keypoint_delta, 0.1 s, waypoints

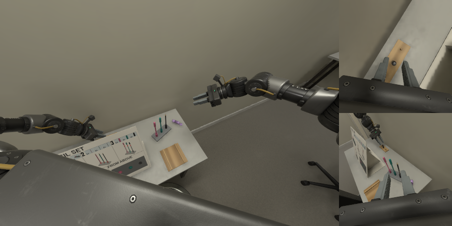R 142 441 434, -85 52 9, 10 -1 99, 26. L -455 690 362, 31 91 29, 69 -1 -72, 32. Base. Head 14 52. Camera 768, 0 78 62, 100 0 0

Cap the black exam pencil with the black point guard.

R501502500498498500498498500 L501534500498500500498500500 B500500500 E497500
